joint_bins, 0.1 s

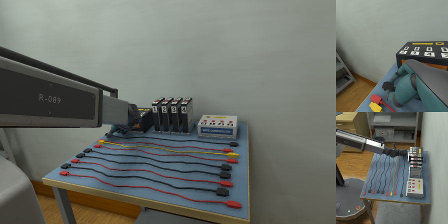R joints -7 67 146 66 -44 -30, 698 241 25, -14 72 -68, 98 19 0, 4, tips 13 30 122, 16 64 123, 7 33 73, -8 30 66, -17 31 59. Torso joints 700. Base. Camera 1 -329 386, 88 35 -31, 34 -94 -9

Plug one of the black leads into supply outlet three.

127 136 122 111 129 142 0 128 128 128 128 128 128 128 128 128 128 128 128 128 128 128 128 128 128 128
